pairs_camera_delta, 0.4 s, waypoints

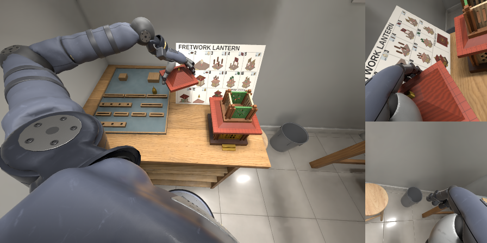R 512 4 282, 0 56 83, 58 -68 46, 96, tips 15 -12 123, 21 106 124, 4 106 125, -13 107 122, -28 104 102. L -16 -188 590, 3 59 81, -90 37 -23, 96, tips 14 22 117, 21 -117 118, 4 -116 119, -12 -116 116, -28 -109 99. Base. Head 35 56. Camera 591, 0 -56 -83

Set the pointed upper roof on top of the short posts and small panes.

R: position x=+0 y=+0 z=+0 thumb thumb_x=+0 thumb_y=+0 thumb_z=+0 | L: position x=+98 y=-4 z=-39 rotation rx=-0.1 ry=+7.9 rz=+11.2 thumb thumb_x=-1 thumb_y=-25 thumb_z=+7 index index_x=-1 index_y=+21 index_z=+7 middle middle_x=+0 middle_y=+10 middle_z=+2 ring ring_x=+0 ring_y=+5 ring_z=+2 | base forward=+0 left=+0 turn_left=+0.0 | head pan=-0.2 tilt=+0.0
